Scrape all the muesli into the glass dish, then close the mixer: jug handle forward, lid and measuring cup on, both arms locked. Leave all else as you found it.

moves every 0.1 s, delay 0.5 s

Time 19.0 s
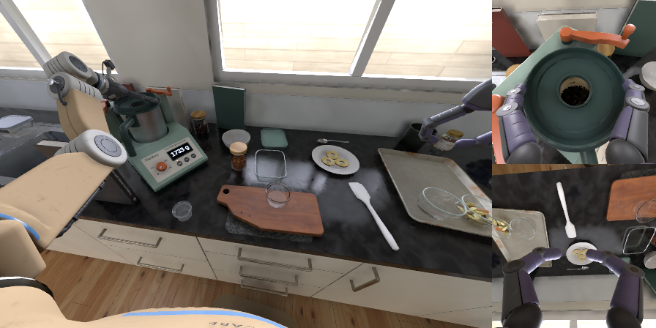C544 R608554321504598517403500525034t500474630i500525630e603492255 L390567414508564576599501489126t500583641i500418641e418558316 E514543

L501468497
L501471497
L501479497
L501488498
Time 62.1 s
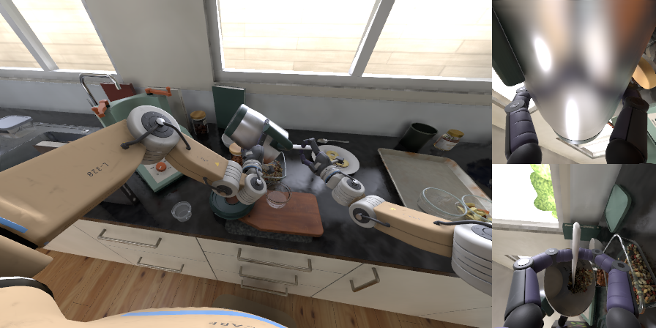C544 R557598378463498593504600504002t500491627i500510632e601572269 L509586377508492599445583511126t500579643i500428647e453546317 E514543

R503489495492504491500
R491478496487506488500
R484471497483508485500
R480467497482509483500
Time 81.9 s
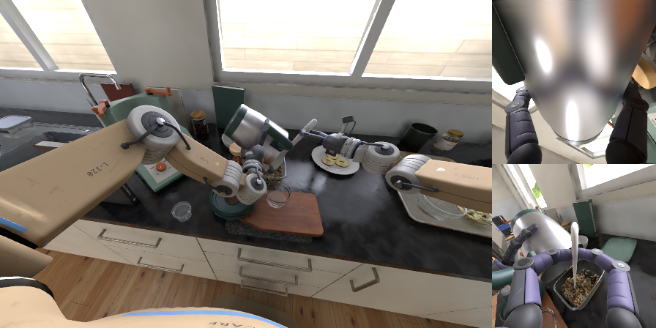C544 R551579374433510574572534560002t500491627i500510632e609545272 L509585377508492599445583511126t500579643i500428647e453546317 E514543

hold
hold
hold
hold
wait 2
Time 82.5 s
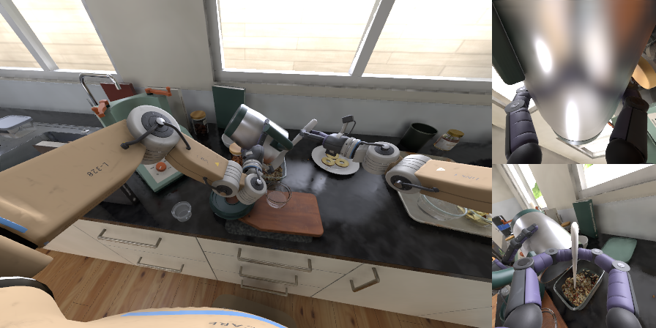C544 R551579374433510574572534560002t500491627i500510632e609545272 L509585377508492599445583511126t500579643i500428647e453546317 E514543

hold
hold
hold
hold
hold
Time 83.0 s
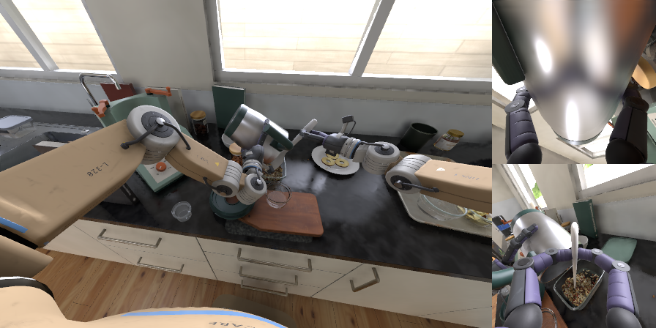C544 R551579374433510574572534560002t500491627i500510632e609545272 L509585377508492599445583511126t500579643i500428647e453546317 E514543

hold
hold
hold
hold
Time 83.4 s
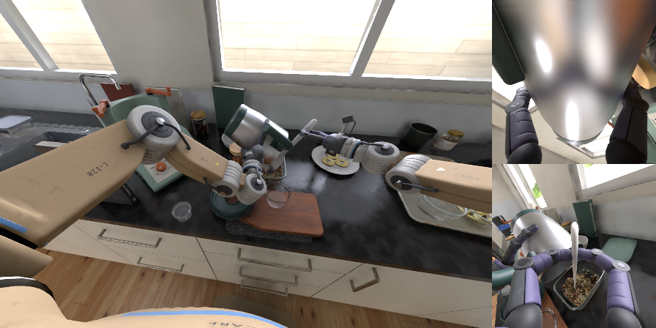C544 R551579374433510574572534560002t500491627i500510632e609545272 L509585377508492599445583511126t500579643i500428647e453546317 E514543

hold
hold
hold
hold
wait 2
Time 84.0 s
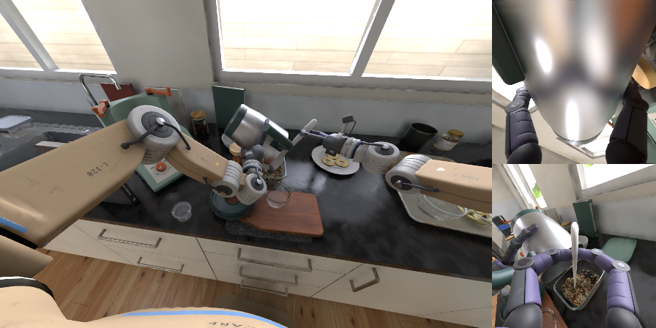C544 R551579374433510574572534560002t500491627i500510632e609545272 L509585377508492599445583511126t500579643i500428647e453546317 E514543

hold
hold
hold
hold
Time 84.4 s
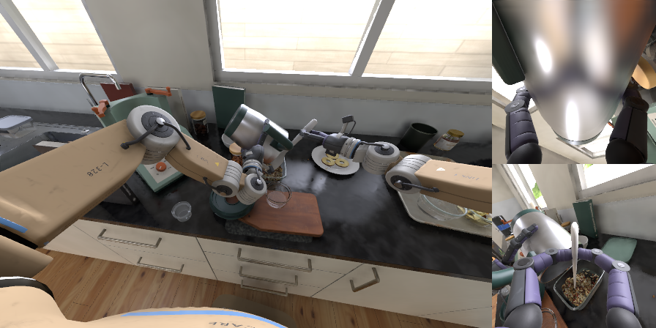C544 R551579374433510574572534560002t500491627i500510632e609545272 L509585377508492599445583511126t500579643i500428647e453546317 E514543

hold
hold
hold
hold
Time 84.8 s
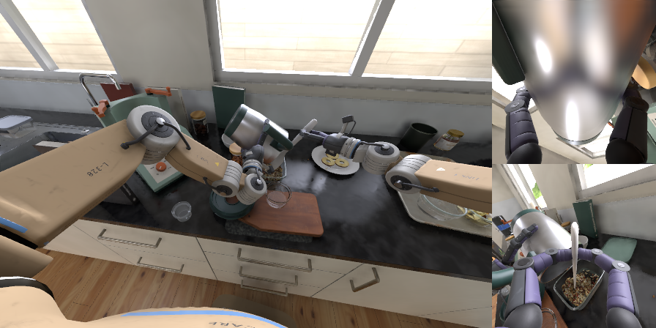C544 R551579374433510574572534560002t500491627i500510632e609545272 L509585377508492599445583511126t500579643i500428647e453546317 E514543

hold
hold
hold
hold
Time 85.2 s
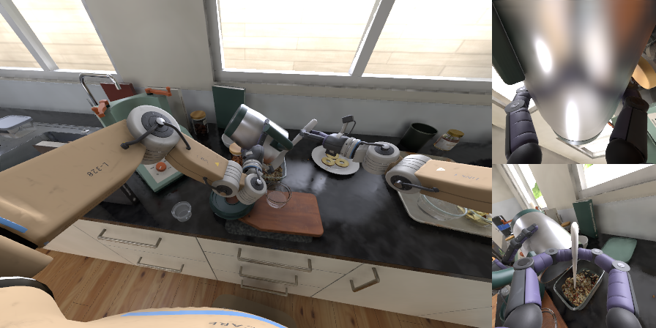C544 R551579374433510574572534560002t500491627i500510632e609545272 L509585377508492599445583511126t500579643i500428647e453546317 E514543

hold
hold
hold
R505494496499504502500 L496498499499500496500
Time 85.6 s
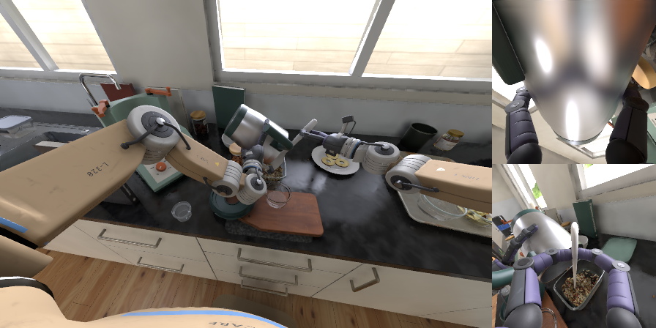C544 R551579374433510574572534560002t500491627i500510632e609545272 L509585377508492599445583511126t500579643i500428647e453546317 E514543

R512490494497508505500 L493499500498500491500
R519485493495512508500e513486491 L489500501497500486500
R523482492493514510500e517483488 L488501501497501484500
R527484489492517512500 L486501501497501483500
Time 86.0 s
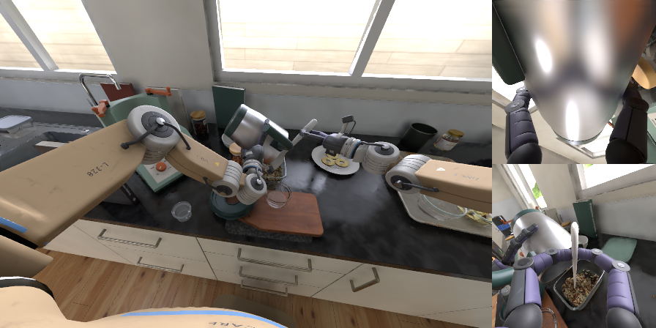C544 R551579374433510574572534560002t500491627i500510632e609545272 L509585377508492599445583511126t500579643i500428647e453546317 E514543

R530489486491520515500 L486501501496500482500
R532496481491521518500 L486497502496500481500
R532506476491521520500 L487497502497500482500
R533511474491522521500 L487493502497500483500
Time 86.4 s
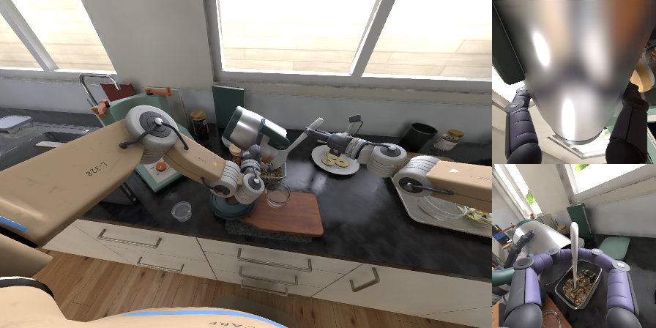C544 R554577373439509579575540553002t500491627i500510632e613542269 L507586378508494600453588509126t500579643i500428647e451546317 E514543

R533512474491523521500 L487490501497500483500
R533513474492523521500e510507485 L487487501496500482500
R533513474492523522500 L489486500496500482500
R531515472491521522500 L491484500497500482500
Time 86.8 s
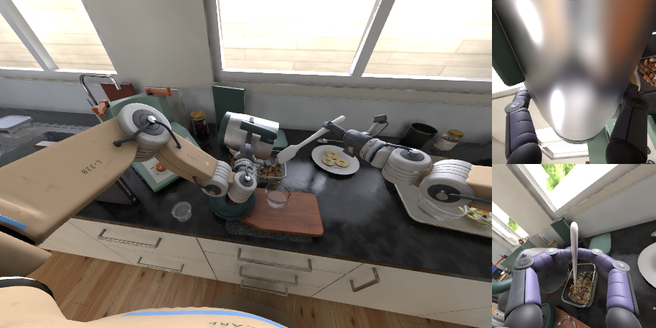C544 R569572368463510592574563523002t500491627i500510632e623538261 L501588379507498600482598503126t500579643i500429647e447545318 E514543

R529518469490518523500 L492483500497500483500
R525523466489514523500 L492484500497500483500
R520528463489509523500 L492484500497499482500
R516532461489506524500 L487483501498498482500
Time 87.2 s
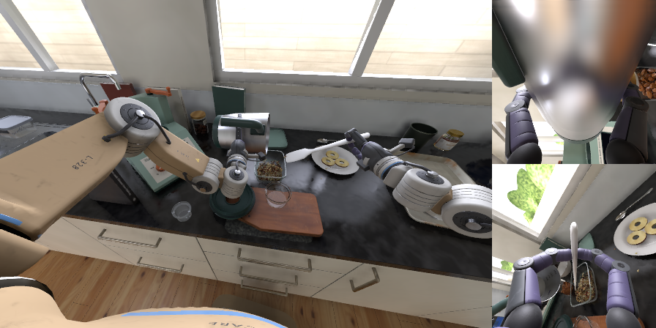C544 R585577358491515598553584492002t500491627i500510632e629541252 L496585380507501600509600498126t500579643i500429647e441543319 E514543

R513533461489504524500 L480482503499495483500
R511531464489504524500 L471482507501492485500
R509526470489506524500e506496478 L464483509503490486500
R509521477489509524500 L458484511504487487500
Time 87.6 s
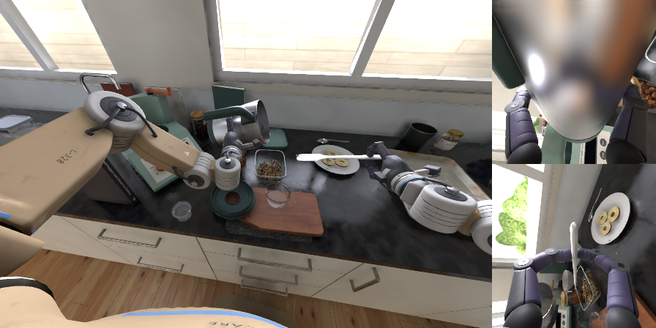C544 R596584347508527596523593472002t500491627i500510632e635543243 L494580381507505600532594493126t500579643i500429647e435540320 E514543

R508516484489511523500 L455485511504486489500
R507512489489512522500 L456486511504486490500
R507510491489513521500 L455485511505485489500
R507508492490514521500 L455486510505485488500
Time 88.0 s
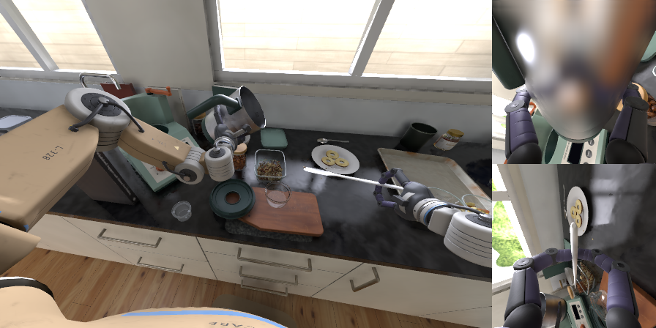C544 R604599330503546589484588455002t500491627i500510632e640545228 L485574383502506600559580494126t500579643i500428647e428539320 E514543

R507509492490514521500 L456488508504486488500
R506509491489513521500 L458490507504487488500
R507509491489513521500 L458491506504487488500
R508508492489514521500 L460492505505488487500
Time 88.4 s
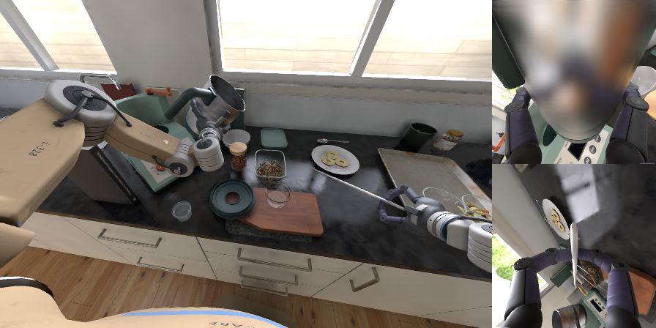C544 R607608322498559581449569448002t500491627i500510632e641543223 L467569389484502599573568510126t500579643i500428647e423536319 E514543

R508509492490514521500 L461494503505489487500
R508509492490513522500 L461494502505489486500
R508510491490513522500 L461495502505489486500
R508510491489513521500 L462496502505489487500
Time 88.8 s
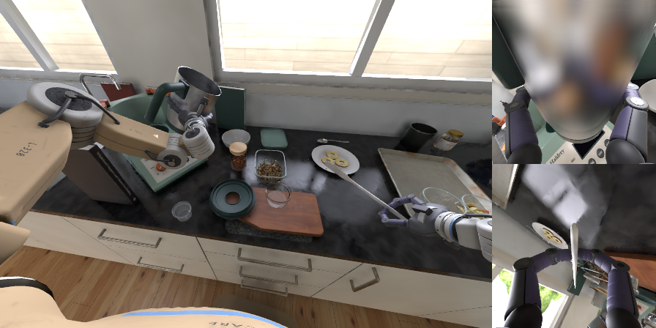C544 R610613319493569572422541453002t500491627i500510632e641542222 L448565393465501594580552530126t500579643i500428647e417537318 E514543

R508510492490513520500 L462496502505489486500
R506511493491511518500 L465495501504490487500
R506514493493510515500e499504508 L468495500504491489500
R504521495495507510500e498507512 L476495500503493491500
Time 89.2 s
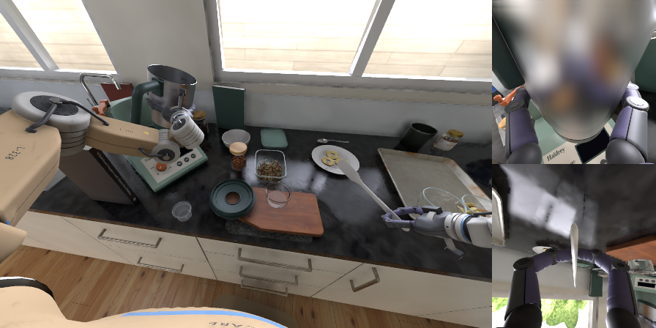C544 R614618316483576563406507466002t500491627i500510632e642542222 L431563396450504586583531547126t500579643i500428647e410540316 E514543

R502527497498503505500e497510514 L484496499502495494500
R501527498 L492496498
R500522498 L498496497501499500500
R500516498 L501496497
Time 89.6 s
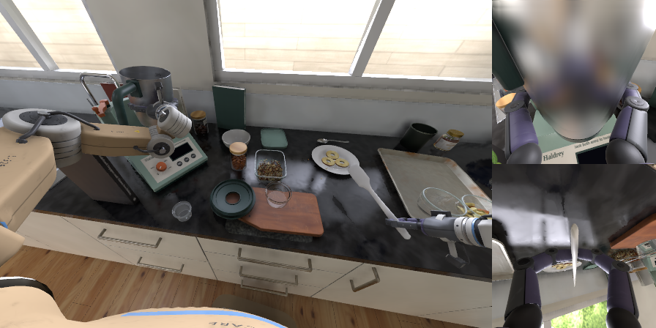C544 R616622313473578556404479483002t500491627i500510632e641544222 L417563397439509579579512560126t500579644i500428646e405546314 E514543

R500510498t500509494i500482489
R500504499t500503498i500493497
R500501498t500499500i500501500
Rt500497500i500503500
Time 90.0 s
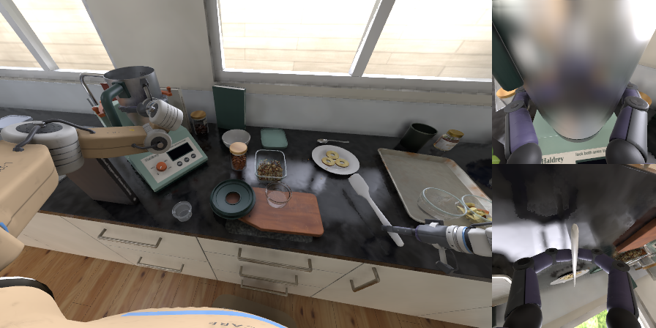C544 R618633311467578553406466493002t500491627i500510632e641547226 L407563398434514573574500567126t500578644i500427646e403550312 E514543

Rt500495501i500504499 Lt500463508i500553503
Rt500481502i500516498
Rt500478502i500517497
Rt500476503i500512498
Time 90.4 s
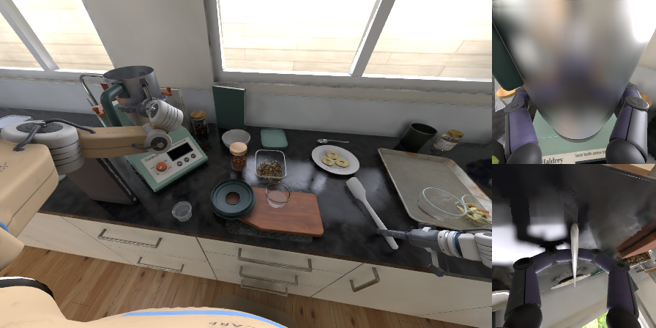C544 R618639311467578554406466492002t500491627i500510632e640550227 L407563398433514573574500567126t500578644i500427646e403550312 E514543

Rt500483502i500503499
Rt500485504
Rt500489504i500498501
Rt500489505
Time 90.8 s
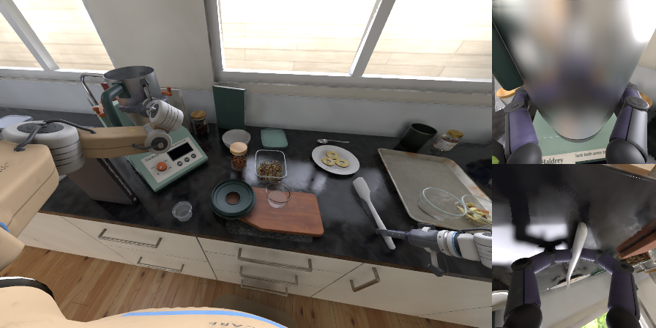C544 R618639312468578554406466492009t500489626i500515632e640550228 L407563398433514573574500567126t500578644i500427646e404550313 E514543

Rt500492504i500499500
Rt500493504
Rt500495503
Rt500495503
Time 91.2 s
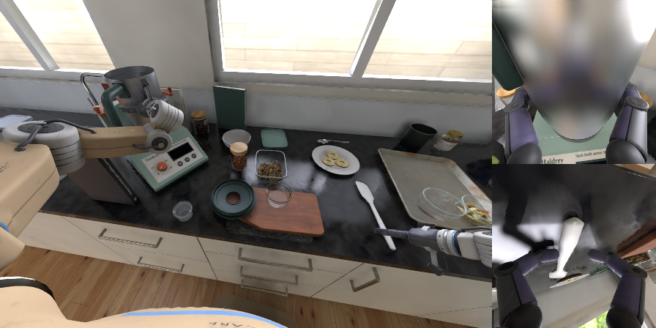C544 R617638312468578554406467492041t500470627i500528630e641549228 L407563399433514573574500567126t500578644i500427646e404550313 E514543

Rt500495503
hold
R502504497t500495503
R502494496
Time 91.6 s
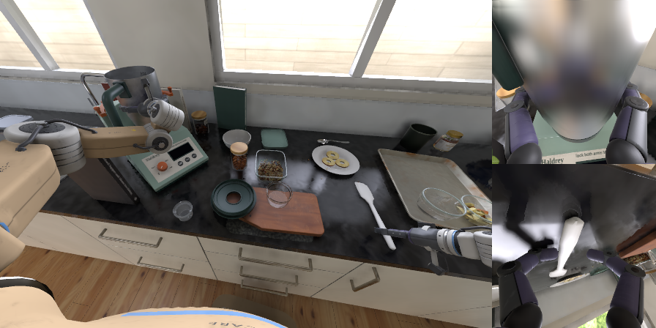C544 R618637312469578554406468492041t500469629i500526631e641549228 L408563399433514573574500567126t500578644i500427646e405550313 E514543

R503480494
R503462494t500500501
R504450493501501501500t500506498
R504446496502502498500 L499496496499500500500
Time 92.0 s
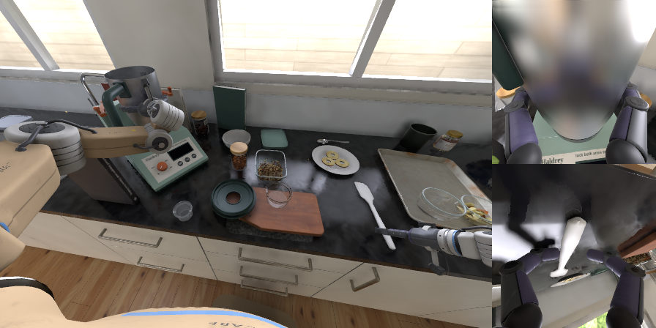C544 R618638312470578554405469493038t500471630i500526630e641549228 L407563399433514573574500567126t500578644i500427646e405550313 E514543

R504446500504504496500 L500496497t500464508i500554503
R505446505505506494500
R506447507506507493500t500501500
R507446508507508492500
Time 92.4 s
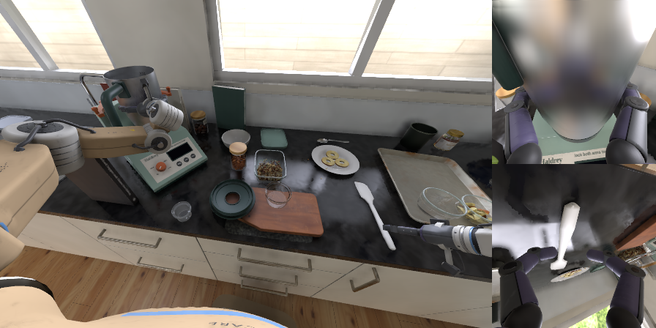C544 R618627310468578554406466493042t500468632i500526630e641546223 L407563398433514573574500567126t500578644i500427646e403550312 E514543

R507447509508509491500
R506447509508509491500e499486504
R505447509508509491500e499484508
R506447509508509491500e498483512
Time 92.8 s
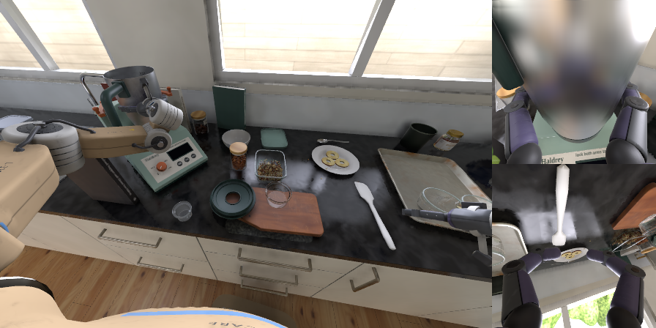C544 R621605311478576561404473498037t500473630i500526630e642540215 L407563398433514573574500567126t500578644i500427646e403550313 E514543

R506448509507509491500e497481516 L501497497
R506452509507508491500
R505456508506508492500
R504467505505506494500
